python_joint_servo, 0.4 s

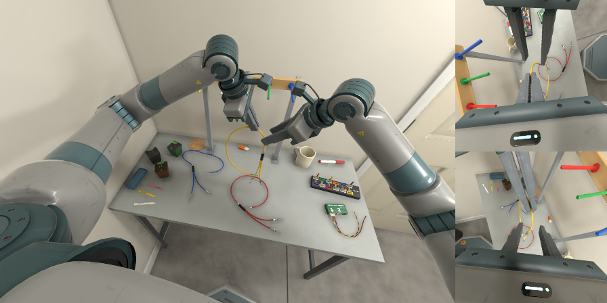R joints 60 17 -51 112 -117 88 -1, 593 78 396, 24 57 -79, 96 -26 10, 44. L joints 67 38 -51 123 -110 99 -14, 594 134 420, 35 -27 -90, -93 -12 -33, 4. Torso joints 890. Camera 130 32 813, 62 26 -74, 39 -92 0
right.servo_j([1.047, 0.292, -0.887, 1.960, -2.047, 1.540, -0.009])
right.gripper.move(0.044)
left.servo_j([1.172, 0.658, -0.886, 2.145, -1.924, 1.730, -0.238])
left.gripper.move(0.004)
torso.move(0.890)

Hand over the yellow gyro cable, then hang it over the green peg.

right.servo_j([1.074, 0.253, -0.922, 1.832, -1.975, 1.542, -0.149])
right.gripper.move(0.032)
left.gripper.move(0.000)
